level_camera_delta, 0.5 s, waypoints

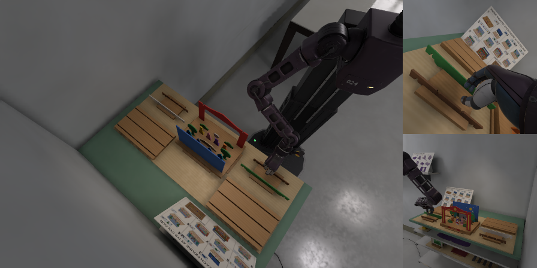R 337 1025 285, -7 99 -8, -60 -11 -80, 17, tips 12 24 104, 20 54 105, 6 54 105, -8 34 56, -18 33 50. Base. Camera 1953, 0 90 43, 100 0 0

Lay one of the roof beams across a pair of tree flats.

R519509505502505497501t500500500i500500500m500500500l500500500 B500500500
